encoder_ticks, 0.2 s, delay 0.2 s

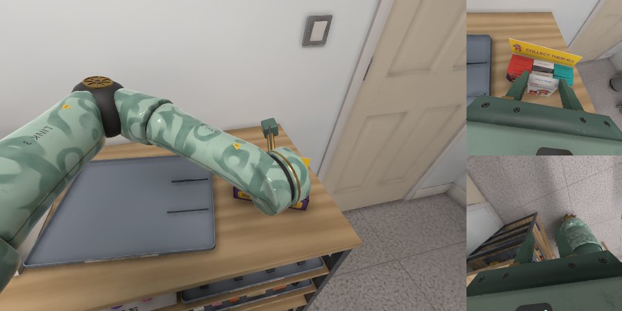R joints 84 65 -79 107 -132 110 70, 461 -340 97, 1 0 -100, -89 -45 0, 39. L joints 97 24 -100 121 78 -118 148, 512 77 149, 73 11 -67, 15 -99 1, 58. Torso joints 312. Base. Head 22 41. Camera 154 31 506, 70 28 -66, 37 -93 0
3002,2783,1152,3270,548,3294,2847,39,3156,2319,915,3424,2940,703,3728,58,312,0,0,2048,2298,2515

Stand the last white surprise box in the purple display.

3003,2783,1152,3270,548,3294,2847,39,3129,2322,889,3395,2814,725,3709,54,312,0,0,2048,2298,2515
